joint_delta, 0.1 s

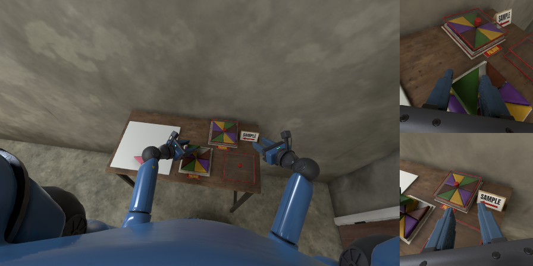R joints 17 -12 123 41 -73 132, 491 -198 194, 69 44 -58, 54 -84 0, 38. L joints 5 -10 100 -132 59 -65, 498 111 79, 58 -59 -57, -71 -70 0, 43. Torso joints 743. Base. Camera 98 9 855, 53 7 -85, 13 -99 0

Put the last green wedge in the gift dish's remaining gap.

L428512480467443553497 B500500500
